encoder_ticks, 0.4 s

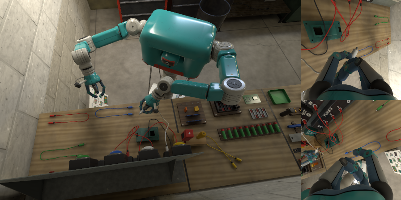R joints 53 62 -17 106 -95 88 1, 517 -279 1107, 43 42 -80, -57 -56 -60, 0, tips 0 22 80, 15 0 123, 0 -7 98, -15 0 123. L joints 104 37 -87 107 -112 57 79, 491 -29 1045, 51 -36 -78, 74 -28 61, 0, tips 0 -22 80, 5 0 120, 0 8 98, -16 0 125. Torso joints 442. Base. Camera 765 112 1860, -39 -15 -91, -37 93 1
2652,2755,1853,3253,964,3049,2064,0,0,22,80,15,0,123,0,-7,98,-15,0,123,3235,2470,1060,3261,771,2695,2949,0,0,-22,80,5,0,120,0,8,98,-16,0,125,442,0,0,2048

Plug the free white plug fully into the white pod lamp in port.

2650,2755,1853,3254,963,3048,2064,0,0,24,85,15,0,123,0,-17,87,-15,0,123,3289,2452,1076,3192,817,2793,3073,0,0,-23,85,-9,0,110,0,17,87,2,0,116,443,0,0,2048
